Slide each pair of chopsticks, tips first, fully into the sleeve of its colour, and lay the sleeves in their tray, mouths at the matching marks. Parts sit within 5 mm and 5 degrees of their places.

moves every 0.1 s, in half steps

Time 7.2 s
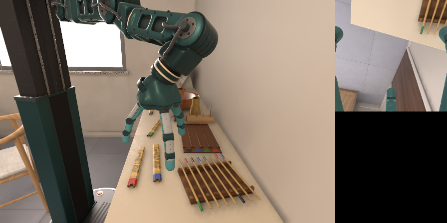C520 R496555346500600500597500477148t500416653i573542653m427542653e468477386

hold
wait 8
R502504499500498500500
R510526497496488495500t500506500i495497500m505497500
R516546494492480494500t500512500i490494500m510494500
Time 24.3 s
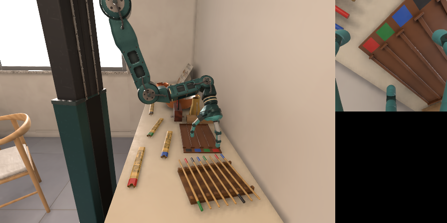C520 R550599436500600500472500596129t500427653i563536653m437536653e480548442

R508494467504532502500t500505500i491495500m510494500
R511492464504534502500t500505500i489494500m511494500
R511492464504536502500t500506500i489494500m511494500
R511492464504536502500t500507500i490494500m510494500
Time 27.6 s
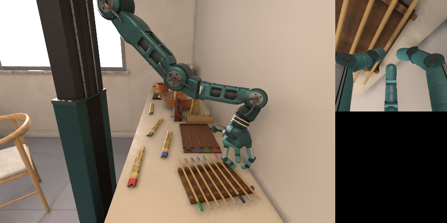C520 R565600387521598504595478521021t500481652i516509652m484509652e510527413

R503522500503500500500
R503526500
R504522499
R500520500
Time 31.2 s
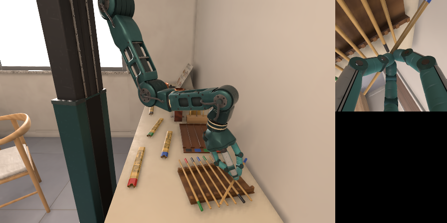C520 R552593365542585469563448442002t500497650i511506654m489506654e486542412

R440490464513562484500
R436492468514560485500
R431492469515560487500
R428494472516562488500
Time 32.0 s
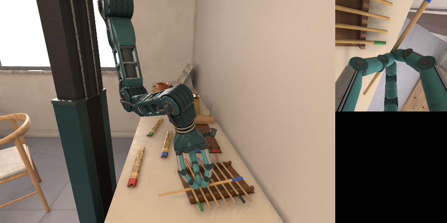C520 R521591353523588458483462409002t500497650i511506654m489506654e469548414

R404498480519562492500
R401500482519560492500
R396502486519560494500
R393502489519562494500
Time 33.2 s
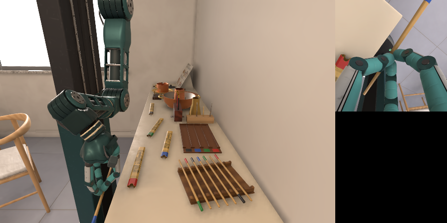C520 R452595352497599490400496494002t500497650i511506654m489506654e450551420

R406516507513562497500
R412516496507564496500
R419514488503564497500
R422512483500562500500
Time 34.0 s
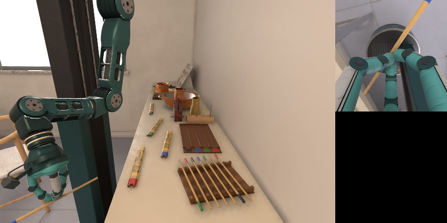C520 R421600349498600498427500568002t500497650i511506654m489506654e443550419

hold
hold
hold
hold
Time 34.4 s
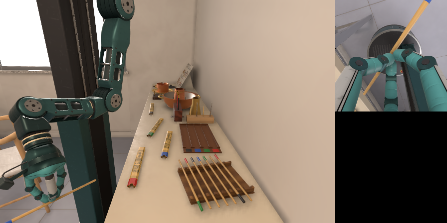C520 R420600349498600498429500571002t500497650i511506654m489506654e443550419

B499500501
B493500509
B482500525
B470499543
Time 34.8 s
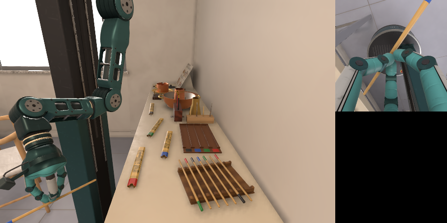C520 R420600349497600498427500569002t500497650i511506654m489506654e440550420

B459498558
R494500502 B453497566
B451497568
R502500499 B453497564
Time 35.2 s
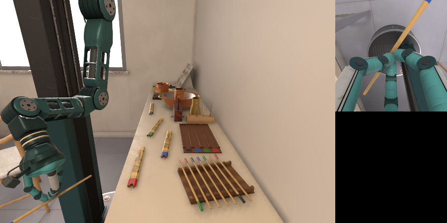C520 R418600351498600497416500554002t500497650i511506654m489506654e426550423

B459498555
B469499542
R502500499 B482499526
B495500512
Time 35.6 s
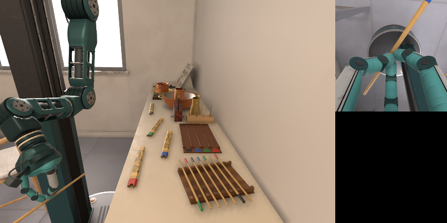C520 R416600351499600497410500543002t500497650i511506654m489506654e415550424

R504500502 B510500509
B525500517
B540501530
B551501541
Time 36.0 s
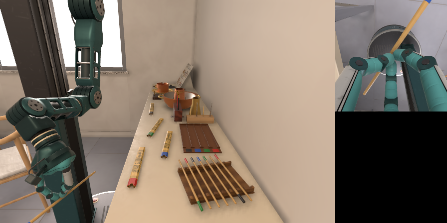C520 R429600353499600497408500539002t500497650i511506654m489506654e424550426

B558502547
B562503550
B563503551
B560502547
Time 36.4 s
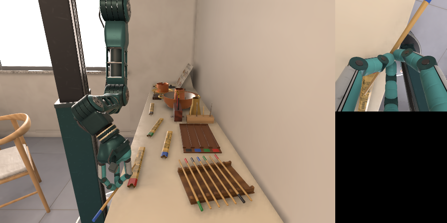C520 R467600363499600497403500525002t500497650i511506654m489506654e451550435

B553502542
B543502535
B531501524
B516500511
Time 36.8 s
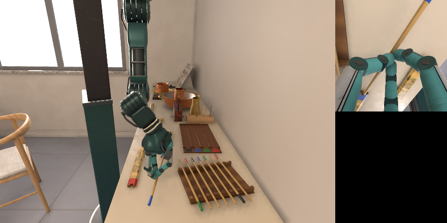C520 R494600375499600496401499515002t500497650i511506654m489506654e470550444

hold
hold
hold
hold
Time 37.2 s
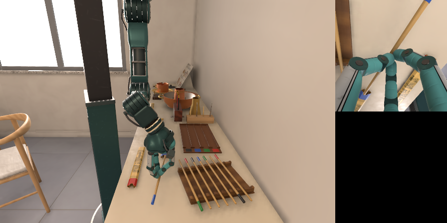C520 R494600375500600497401500514002t500497650i511506654m489506654e471550445

hold
hold
hold
hold
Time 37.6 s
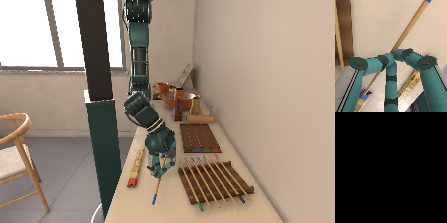C520 R495600375499600497401500514002t500497650i511506654m489506654e471550445

R497516503502498499500
R500530506502496499500
R500536506
R500532503
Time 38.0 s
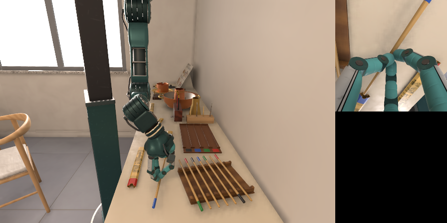C520 R494605376500600497401500513002t500497650i511506654m489506654e471550445

R500520500
hold
hold
R500500500
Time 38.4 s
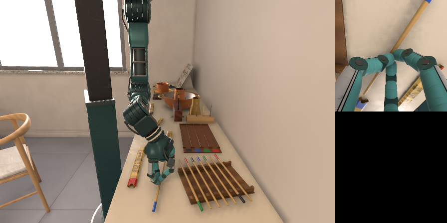C520 R494608376500600497401500513002t500497650i511506654m489506654e471550445

R498500504
R496506517
R492510531501498502500
R490510535
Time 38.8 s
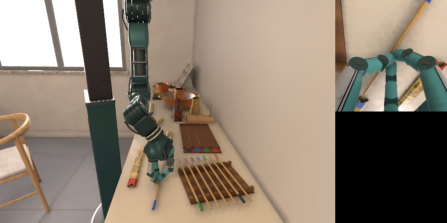C520 R494609379500600498401500512002t500497650i511506654m489506654e470551448

R492508531
R497506527
R500504521
R502502517
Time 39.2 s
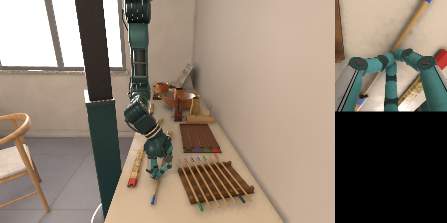C520 R493610385499600498401500512002t500497650i511506654m489506654e470552454

R502502517
R501500520
R504500523
R504500526
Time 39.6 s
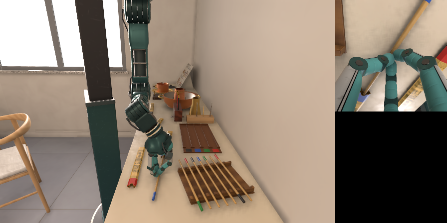C520 R493610389499600498401500512002t500497650i511506654m489506654e469552458

R503502529
R502500517
R501500507
hold
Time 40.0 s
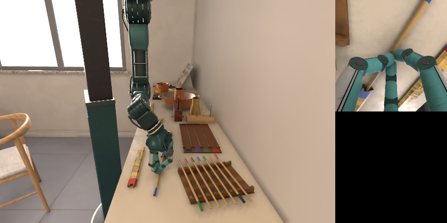C520 R494610393499600498401500512002t500497650i511506654m489506654e469553461

hold
Rt500509495i498499499m502499499
Rt500503498i499500499m501500499
Rt500499500i501500500m499500500
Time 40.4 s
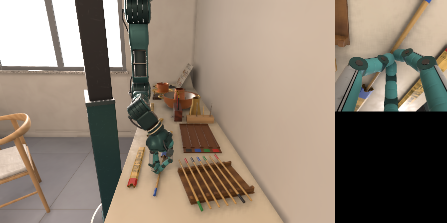C520 R494610393499600498401500512003t500497650i511507654m489506654e469553462

Rt500498500i501501500m499501500
Rt500498500i502501500m498501500
Rt500491501i504502499m496503499
Rt500485502i508504499m492505499
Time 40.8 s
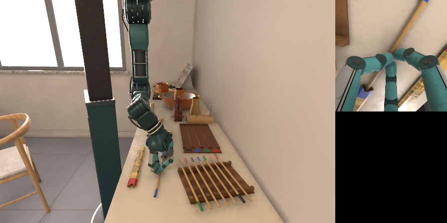C520 R494610393499600498401500512008t500493651i513508654m487508654e469553461

Rt500486502i507504499m494504499
Rt500491501i504502499
hold
hold
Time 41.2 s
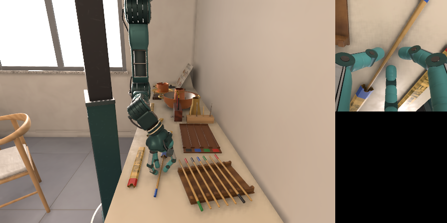C520 R494610393499600498401500512027t500478652i519511652m481511653e469553461

hold
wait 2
R500484484500496500500t500495500i505503500m496503500
R499468462502490499500t500489500i510506500m491505500
R497468429503474500500t500486500i512507500m488507500
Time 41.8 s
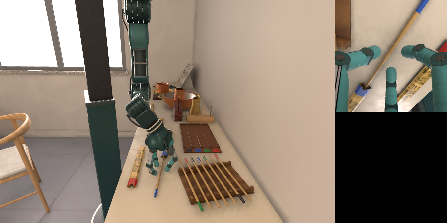C520 R493606388500600498400500507042t500470652i525515652m475514653e470552457

R496484409503458500500
R494504410503446500500i505503500
R494520429503446500500
R494526453502456499500
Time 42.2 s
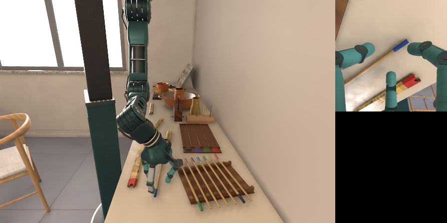C520 R492608370500600500404500470057t500463652i532518653m468518653e471546433

R496524474500472500500
R499520496500486500500
R501514510
R501508523
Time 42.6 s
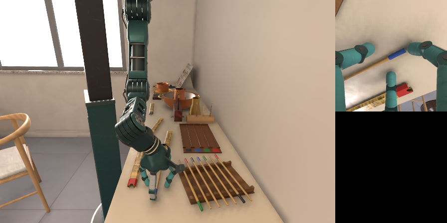C520 R492612370500600501408500461057t500463652i532519653m468518653e471543427

R503502531
R505500549
R506500566
R507502581
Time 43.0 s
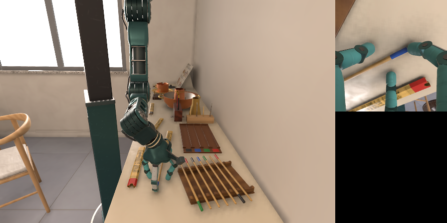C520 R493612381500600500408500462057t500463652i532519653m468518653e471548437

R509500587
R509500590
R509500587
R508502586
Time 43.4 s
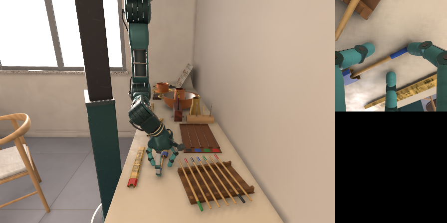C520 R495612399500600500408500462057t500463652i532519653m468518653e470552456

R508502586
R507500579
R508498567
R507498557
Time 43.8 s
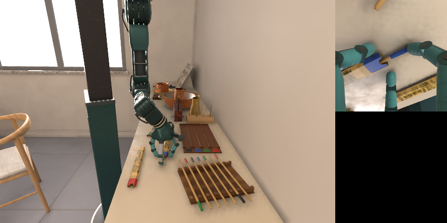C520 R496612415500600500408500462057t500463652i532519653m468518653e468552471

R506498547
R503494521
R499490496
R498482483
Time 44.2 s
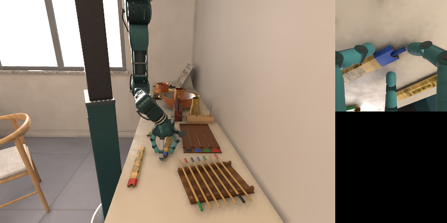C520 R497610418500600500408500462057t500463652i532519653m468518653e466552476

R498480486
R498486491
hold
hold
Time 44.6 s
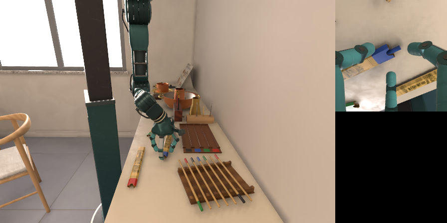C520 R497607417500600501408500462057t500463652i532519653m468518653e467552475

hold
R506484495498490501500t500506500i495497500m506497500
R515470484497478500500t500511500i490494500m511494500
R539466456489466496500t500512500i489494500m511493499
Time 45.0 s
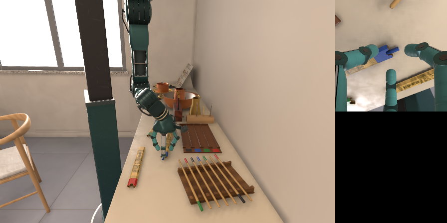C520 R499604415500600499412500452042t500471653i526515653m475514653e467552472

R562474428479456491500t500512500i489494500m511493499
R576478414472450489500t500505500i495497500m505497500
R580480413471446491500t500505500i495497500m504498500
R580482418471446493500t500503499i496497498m504498498
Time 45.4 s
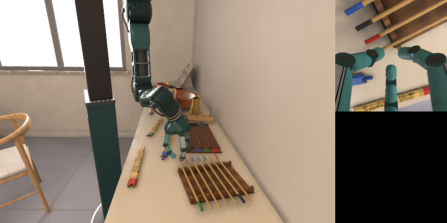C520 R515599396510598481435492425023t500480653i518510653m483510653e472552457

R578486425469444498500t500509497i489494495m510494495
R569490436469444500500t500502499i498499499m502499499
R561492445470442505500t500504498i495497498m505497498
R553494452472442508500t500496502i504502503m496502503
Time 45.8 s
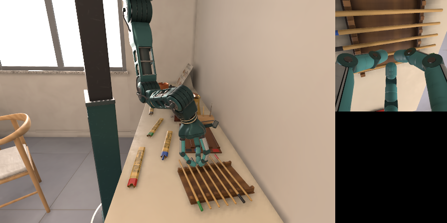C520 R529597383519592466470473408011t500485650i512507650m489507650e480549444

R546494455472442511500t500497502
R540496461474442512500
R535498467475442514500
R532498473477442517500
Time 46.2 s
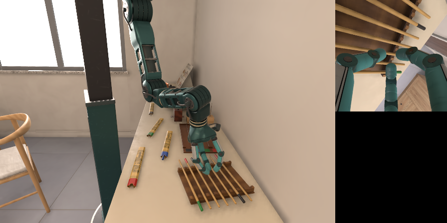C520 R537596375527588460513455411019t500482653i515509653m485509652e487546437

R527498477480440520500
R523500480483440523500
R517502486485442523500
R515504493490442525500
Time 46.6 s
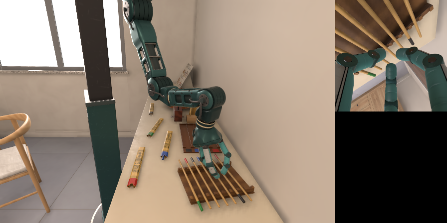C520 R542596371530587462555451432019t500482653i515509653m485509652e493542433

R511504498492442525500
R510504502497440527500
R505504506499442530500
R503504510503442531500
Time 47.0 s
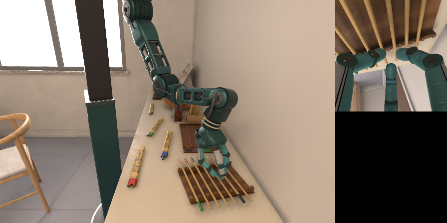C520 R543598372526592472586465463019t500482653i515509653m485509652e499539431

R500502516508442530500
R498500520509444529500
R497500524512446529500
R494498526515446529500
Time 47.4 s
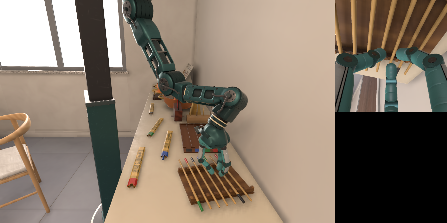C520 R542598376513598488599486500019t500482653i515509653m485509652e505536430

R491500526516452528500
R488508523515466521500
R489516520513480515500
R492514512
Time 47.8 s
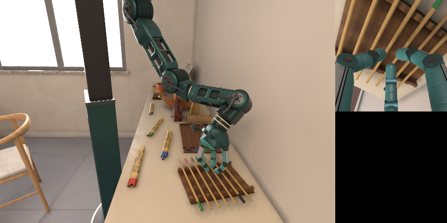C520 R540600381501600500598500521019t500482653i515509653m485509652e508534429

R498506504503498503500
hold
R500498500
hold
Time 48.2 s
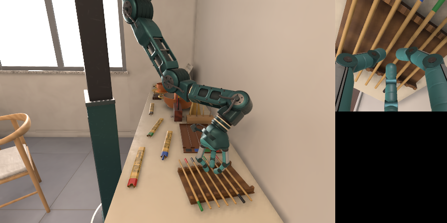C520 R540600381500600500598500521019t500482653i515509653m485509652e509533429

hold
R500518500
R498534501
R498536501500502500500
